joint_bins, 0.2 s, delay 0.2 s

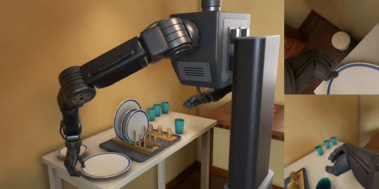R joints -35 61 -4 99 128 18 3, 421 -448 962, 67 46 -57, 57 -82 0, 18, tips 12 24 104, 18 55 105, 4 55 105, -11 55 102, -23 57 92. L joints 60 43 -106 69 78 -50 120, 484 274 844, -6 -58 -81, -7 -81 58, 18, tips 13 -24 105, 18 -55 105, 3 -55 105, -11 -55 102, -23 -57 92. Torso joints 909. Base. Camera -363 855 1386, 63 -74 -23, -76 -64 -3

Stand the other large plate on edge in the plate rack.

128 128 128 128 128 128 128 57 128 128 128 128 128 128 128 128 128 128 128 128 128 128 128 128 128 128 127 128 128 128 57 128 128 128 128 128 128 128 128 128 128 128 128 128 128 128 128 128 128 128
